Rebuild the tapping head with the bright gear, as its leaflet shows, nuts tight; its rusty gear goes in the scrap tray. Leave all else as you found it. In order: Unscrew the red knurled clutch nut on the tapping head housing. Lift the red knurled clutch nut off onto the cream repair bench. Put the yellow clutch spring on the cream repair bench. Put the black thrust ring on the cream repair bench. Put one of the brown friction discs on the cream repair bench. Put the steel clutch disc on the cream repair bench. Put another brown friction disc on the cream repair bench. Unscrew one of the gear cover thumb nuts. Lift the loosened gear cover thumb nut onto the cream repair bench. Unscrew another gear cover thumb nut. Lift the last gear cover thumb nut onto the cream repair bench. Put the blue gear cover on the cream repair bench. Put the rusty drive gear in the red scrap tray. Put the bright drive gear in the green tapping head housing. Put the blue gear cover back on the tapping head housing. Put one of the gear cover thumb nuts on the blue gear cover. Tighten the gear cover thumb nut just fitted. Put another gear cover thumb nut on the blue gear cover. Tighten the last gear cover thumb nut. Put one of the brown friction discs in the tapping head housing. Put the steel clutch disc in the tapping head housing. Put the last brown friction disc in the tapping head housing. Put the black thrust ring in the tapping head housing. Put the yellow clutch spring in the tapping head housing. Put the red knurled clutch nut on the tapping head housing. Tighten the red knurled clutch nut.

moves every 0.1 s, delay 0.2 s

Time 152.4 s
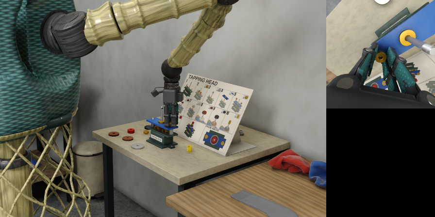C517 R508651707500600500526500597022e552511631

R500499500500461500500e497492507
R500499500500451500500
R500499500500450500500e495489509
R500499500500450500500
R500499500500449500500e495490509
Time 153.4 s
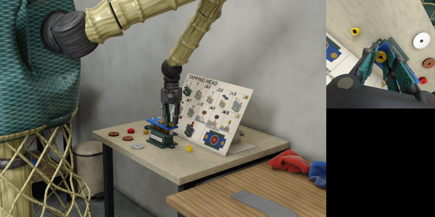C517 R508651707500600500403500526021e548501639

R500499500500450499500e494490511
R500499500500449499500e493490512
R500499500500449499500e493490512
R500499501500449499500e493490512
R500499501500449499500
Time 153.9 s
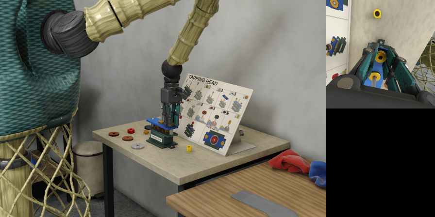C517 R508651707500600500424500435021e545496645

R500499501500449499500e492490513
R500499501500449499500
R500499501500450499500e492491512
R500499501500450499500
R500499501500449499500e492491512
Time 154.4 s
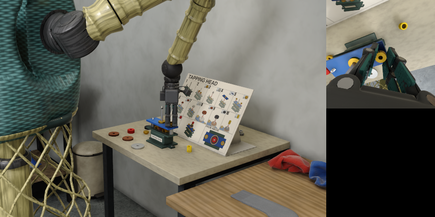C517 R508651707499600500511500401021e540490652

R500499501500449499500
R500499501500449500500e492492512
R500499501500449499500
R500499501500449499500e492493511
R500499501500449500500
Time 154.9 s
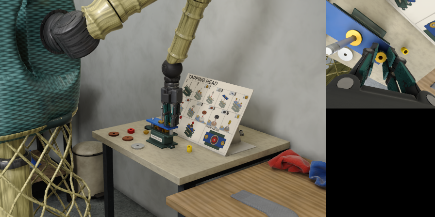C517 R508651707499600500588501453021e536486659

R500499501500450500500e491493512
R500499501500452499500
R500499501500469499500e495496506
R500499501500488499500
hold
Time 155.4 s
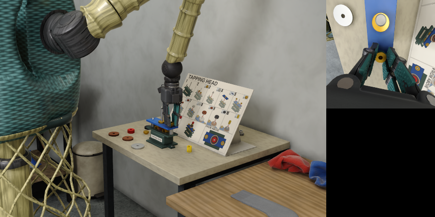C517 R508651707499600500591501541021e531482666

hold
R500499501500501500512
hold
R500498500500500499500
hold
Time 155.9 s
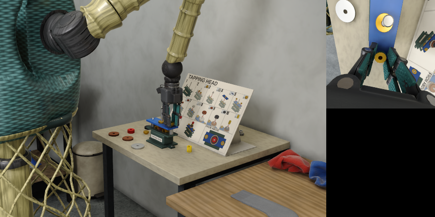C517 R508651707499600500589501545033e531482666

R499500500500503500500
R500500500500520500500e504503496
R500500500500539500500e507505491
R500500500500548500500e508506489
R499500500501551500500e508507488
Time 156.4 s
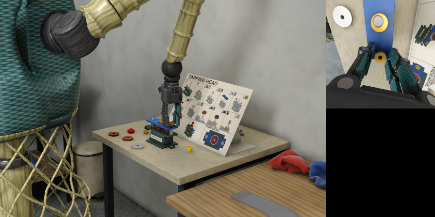C517 R508651707500600500597500526033e532482665

R499500500501551500500
R500500500500551500500e508507488
R500500500500550500500e509508487
R500500500500550500500e509508488
R499500500500551500500e508508488
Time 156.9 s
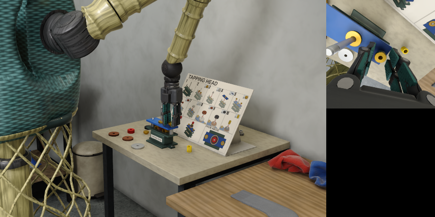C517 R508651707500600500576500435033e536486659

R499500500500551500500e508509488
R499500500500550500500
R500499501501550500500e507508488
R500500500500551500500e508510486
R500500500500551500500e508510487
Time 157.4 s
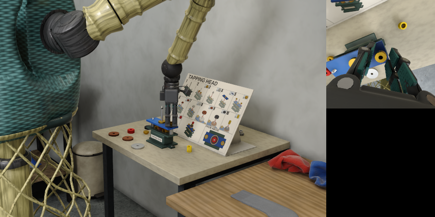C517 R508651707500600500499500400033e540490653

R500500500500551500500
R499500500500550500500e507510488
R499500501500550500500
R499500500500551500500e507511488
R500499500500551500500
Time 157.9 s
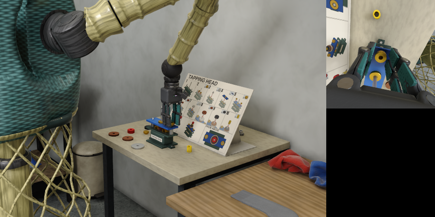C517 R508651707500600500412500453033e544495646

R500500500501550500500e506511488
R499500500500550500500e506512488
R499500500500551500500
R500500500500551500500e505510490
R499500501500550500500e507512487
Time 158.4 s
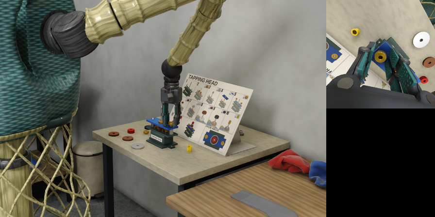C517 R508651707500600500411500546033e548501639

R499500500500550500500
R500500500500551500500e504510491
R500499501500551500500e505511488
R499500500500548500500
R499500500500531499500
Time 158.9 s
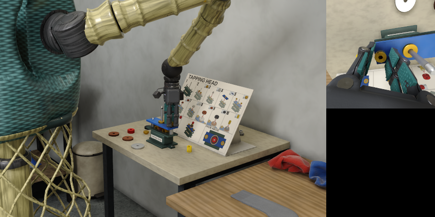C517 R508651707500600500488500599033e550507634

R500500500500512499500
hold
R499500500500499500466
hold
hold
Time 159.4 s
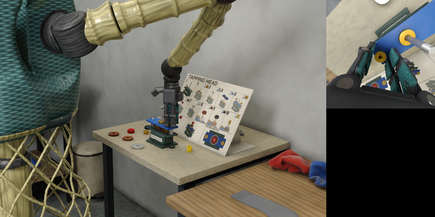C517 R508651707500600499526501597033e551509632

hold
R500499500501498500500
R500499500500481500500e500499499
R500499500500461500500
R500499500500451500500e496490508
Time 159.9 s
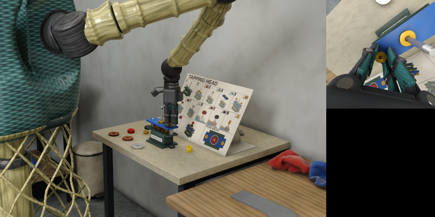C517 R508651707500600500520500598022e551509632

R500499501499449500500
R500499501500449500500e495489510
R500499501500449500500
R500499500499450500500e495489511
R500499500500450500500
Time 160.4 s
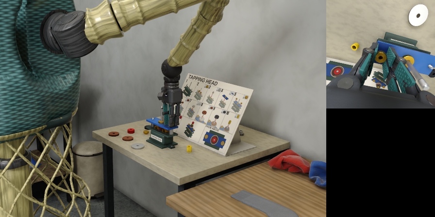C517 R508651707500600500434500575022e549505636

R500499501500449500500e494490511
R500499501500449499500
R500499501500449499500e494490511
R500499501499449499500
R500499501500450499500e493490512
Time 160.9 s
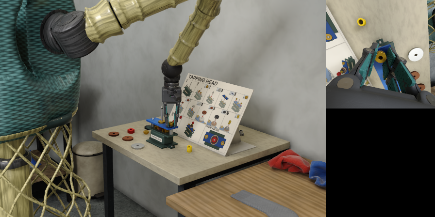C517 R508651707500600500400500497022e546499642

R500499501500449499500e494491510
R500499501500449500500
R500499501500450500500e493490512
R500499501500449499500
R500499501500449499500e493491511
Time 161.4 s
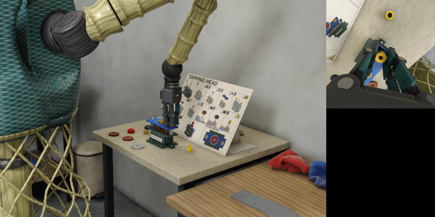C517 R508651707499600500454500411022e543493648

R500499501500450499500
R500499500500449500500e492491511
R500499501500449499500
R500499501500450499500e492492511
R500499501500450500500
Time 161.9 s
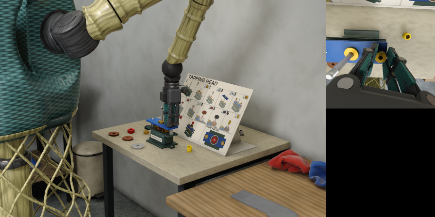C517 R508651707499600500548500412022e539488655

R500498500500449500500e492492510
R500498500500449499500
R500497500500449499500e492492509
R500497501500449499500e493493507
R500498500500452500500
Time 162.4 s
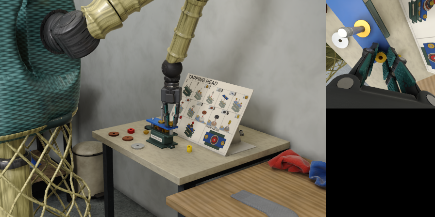C517 R508651707500600500599500490022e534484661

R500499500499469500500e496496505
R499499500499489500500
R499500500500498500500
hold
hold
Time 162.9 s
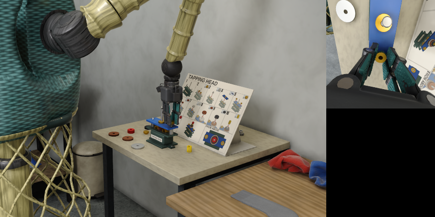C517 R508650707500600500589500545022e531481664

R500491499500511500500
R502484496500523500500
R509489483500534500500e502491476
R518500470500541500500e509500470
R522514466500544500500e516512470
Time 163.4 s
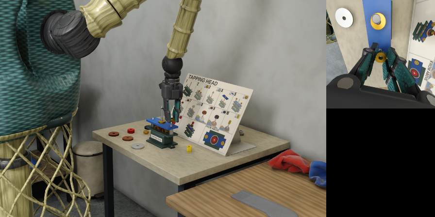C517 R509646705500600500597500523022e531479661

R521526467500544500500e523525470
R520533467500544500500e528536463
R520534467500543500500e529542453
R519535468500537499500e526544454
R517536472500528499500e522544459
